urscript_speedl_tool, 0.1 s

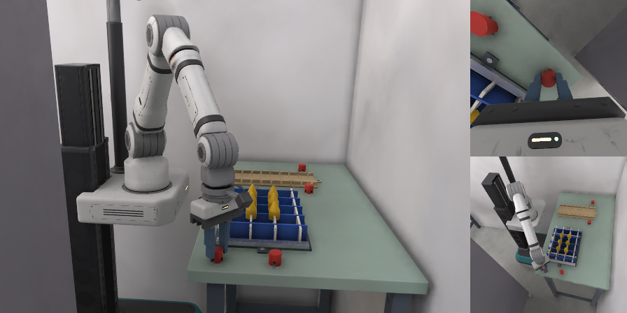R -29 431 780, 0 100 0, -72 0 -69, 27. Camera 458, 1 27 96, 100 -2 0

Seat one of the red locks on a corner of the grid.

speedl(in_tool([0.003, 0.000, -0.011, 0.00, 0.00, 0.00]), a=5)
rq_move(255)
